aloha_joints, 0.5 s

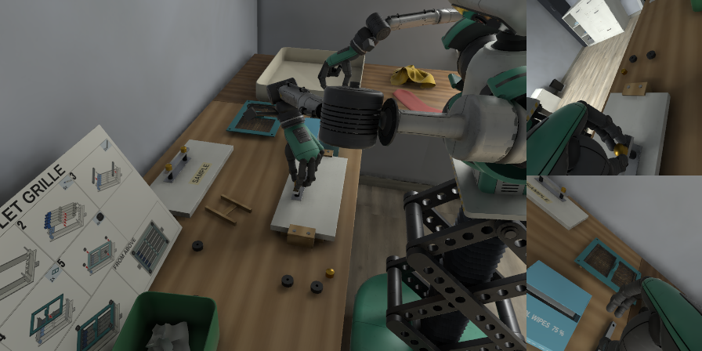R joints 75 104 -67 136 70 -57 41, 411 -342 155, 0 -1 -100, 100 0 0, 34, tips 14 23 124, 24 71 126, 7 72 126, -10 40 66, -21 39 60. L joints 104 16 -108 81 110 -110 -162, 443 87 78, -2 -1 -100, 70 -71 0, 11, tips 16 -31 124, 25 -57 126, 7 -57 125, -10 -43 56, -22 -41 51. Torso joints 224. Camera 334 862 638, 21 -79 -57, -97 -25 0
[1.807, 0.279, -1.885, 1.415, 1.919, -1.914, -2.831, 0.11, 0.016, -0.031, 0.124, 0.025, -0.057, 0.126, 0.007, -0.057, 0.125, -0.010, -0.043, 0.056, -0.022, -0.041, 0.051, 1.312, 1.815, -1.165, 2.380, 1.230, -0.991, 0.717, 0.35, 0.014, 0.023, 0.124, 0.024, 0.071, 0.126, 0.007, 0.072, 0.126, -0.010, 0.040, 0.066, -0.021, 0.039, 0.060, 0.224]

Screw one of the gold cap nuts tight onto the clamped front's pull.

[1.818, 0.270, -1.891, 1.451, 1.860, -1.922, -2.909, 0.29, 0.016, -0.023, 0.124, 0.024, -0.070, 0.125, 0.007, -0.069, 0.125, -0.010, -0.041, 0.058, -0.022, -0.040, 0.053, 1.312, 1.815, -1.165, 2.380, 1.230, -0.990, 0.717, 0.35, 0.015, 0.022, 0.124, 0.024, 0.071, 0.126, 0.007, 0.072, 0.126, -0.010, 0.040, 0.066, -0.021, 0.039, 0.060, 0.224]
